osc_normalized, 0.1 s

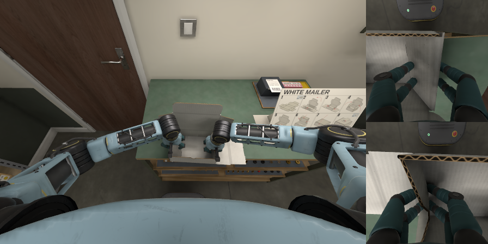R 376 -147 868, 8 0 -100, 2 100 0, 0, tips 18 -7 130, 19 5 130, -19 4 130, -19 -8 131. L 388 47 900, 11 -1 -99, 6 100 0, 42, tips 18 26 131, 19 -32 131, -19 -28 132, -19 27 131. Base. Head 0 58. Camera 120 0 1539, 53 0 -85, 0 -100 0

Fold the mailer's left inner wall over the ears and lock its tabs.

[0.000, 0.000, 0.000, 0.000, 0.000, 0.000, 1.00, 0.000, 0.000, 0.000, 0.000, 0.000, 0.000, 0.000, 0.000, 0.000, 0.000, 0.000, 0.000, 0.001, 0.009, -0.011, -0.001, -0.017, 0.000, 0.34, 0.000, -0.010, 0.000, 0.000, 0.000, 0.000, 0.000, 0.000, 0.000, 0.000, -0.008, 0.000, 0.000, 0.000, 0.000, 0.000, 0.000]
